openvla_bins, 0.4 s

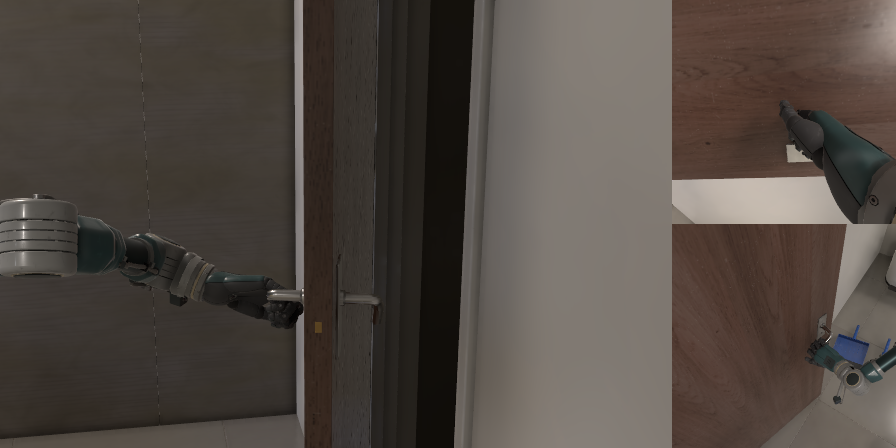R -88 179 1673, 48 81 -34, 87 -40 29, 0, tips 58 98 79, 23 66 88, 5 58 90, -12 55 87, -30 54 79. Camera 1643, 1 -95 -33

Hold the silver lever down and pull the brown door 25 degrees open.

83 111 154 177 149 126 0 131 126 129 128 137 139 128 146 144 127 143 141 127 137 135
